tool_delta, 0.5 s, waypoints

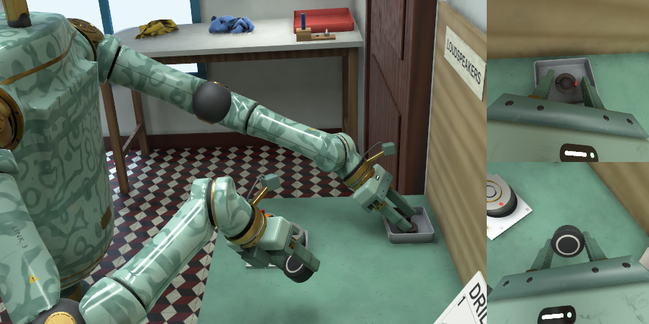R 50 589 828, 60 76 25, 72 -38 -58, 55. L 299 661 1069, 69 66 -29, -39 0 -92, 51. Base. Camera 1490, -3 43 90, 100 7 0

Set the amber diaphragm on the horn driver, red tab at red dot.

R500500500500500500490 L512504433511486488503 B500500500
